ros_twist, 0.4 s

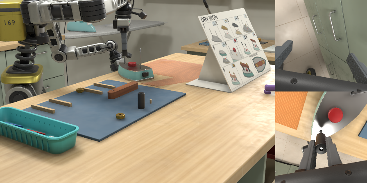R 408 -167 1022, 0 -1 -100, -20 -98 1, 20. L 445 195 762, 29 -30 -91, 19 -91 36, 110. Base. Camera 229 -1784 1316, 14 95 -29, 99 -15 -2

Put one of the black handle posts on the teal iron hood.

right_twist: {linear: {x: 0.000, y: 0.001, z: -0.079}, angular: {x: 0.00, y: 0.00, z: 0.00}}
right_gripper: {position: 0.036}
left_twist: {linear: {x: 0.000, y: 0.000, z: 0.000}, angular: {x: 0.00, y: 0.00, z: 0.00}}
left_gripper: {position: 0.110}
cmd_vel: {linear: {x: 0.000, y: 0.000}, angular: {z: 0.000}}
